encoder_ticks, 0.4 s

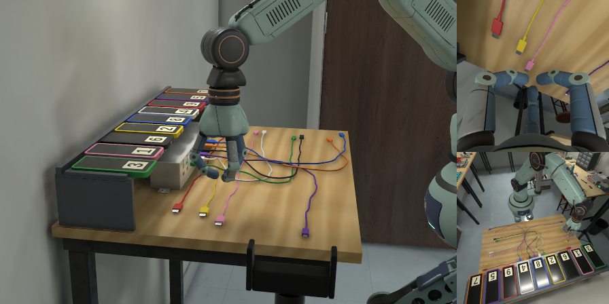R joints -28 34 80 -3 56 -150, 490 285 85, -1 5 -100, -100 2 1, 15, tips 0 -16 133, 13 7 132, -14 8 133. Torso joints 198. Base. Camera 321 1302 474, 15 -94 -31, -99 -16 1
1725,2432,2953,2019,2689,346,15,0,-16,133,13,7,132,-14,8,133,198,0,0,2048

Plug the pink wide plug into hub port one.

1730,2440,2959,2019,2676,447,15,0,-16,133,14,8,132,-14,8,133,198,0,0,2048
